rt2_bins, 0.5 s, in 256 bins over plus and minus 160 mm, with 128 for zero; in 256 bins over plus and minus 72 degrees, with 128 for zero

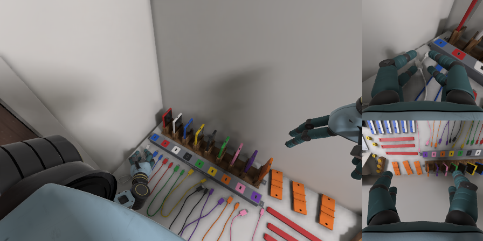R 453 -110 427, 0 0 -100, 0 100 0, 112, tips 19 -66 131, 19 66 131, -19 66 131, -19 -66 131. L 322 406 52, 68 63 -38, 70 -70 10, 21, tips 19 18 131, 19 -19 131, -19 -19 131, -19 18 131. Base. Camera 115 44 772, 52 36 -78, 57 -82 0

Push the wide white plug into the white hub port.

0 128 128 128 128 128 128 0 128 128 128 128 128 128 128 128 128 128 128 128 128 122 118 135 133 151 206 128 128 128 128 128 128 128 128 128 128 128 128 128 128 128
